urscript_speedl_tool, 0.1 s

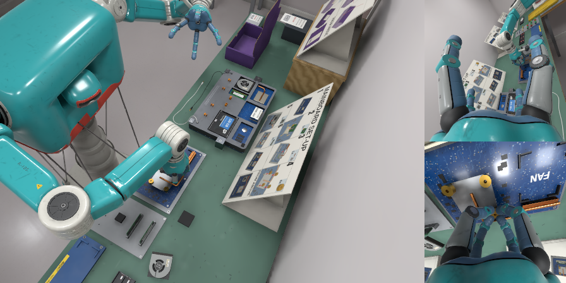R -55 828 406, 0 100 1, 100 0 8, 9, tips 0 -11 123, 11 0 122, 0 11 123, -12 0 122. L -9 551 728, -7 7 -100, -100 -5 7, 126, tips 0 73 123, 73 0 123, 0 -73 123, -73 0 123. Base. Camera 866, 6 84 54, 100 -8 0

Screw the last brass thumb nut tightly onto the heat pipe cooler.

speedl(in_tool([0.000, -0.001, 0.004, 0.02, -0.01, 2.13]), a=5) # right
rq_move(255) # right
set_thumb([0.000, 0.000, 0.000]) # right
set_index([0.000, 0.000, 0.000]) # right
set_middle([0.000, 0.000, 0.000]) # right
set_ring([0.000, 0.000, 0.000]) # right
speedl(in_tool([0.000, 0.000, 0.000, 0.00, 0.00, 0.00]), a=5) # left
rq_move(0) # left
set_thumb([0.000, 0.000, 0.000]) # left
set_index([0.000, 0.000, 0.000]) # left
set_middle([0.000, 0.000, 0.000]) # left
set_ring([0.000, 0.000, 0.000]) # left
set_base([0.000, 0.000, 0.00])
